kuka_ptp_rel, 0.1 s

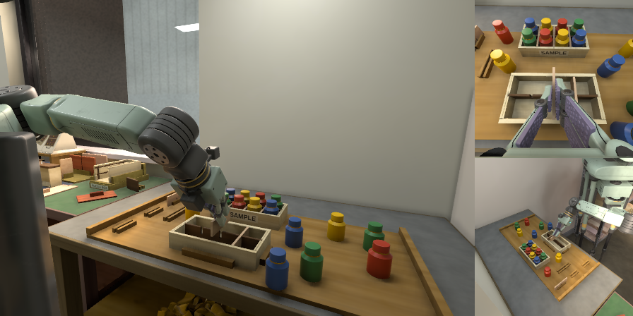R joints 2 108 79 140 112 87 -97, 407 -419 93, 43 -51 -74, -76 -65 1, 4. Torso joints 550. Base. Camera -75 -218 310, 88 -44 -17, -45 -89 2

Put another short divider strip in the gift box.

PTP_REL {A1 0.06, A2 -0.14, A3 0.44, A4 0.32, A5 0.45, A6 -0.01, A7 -0.39}
GRIP(0.0)
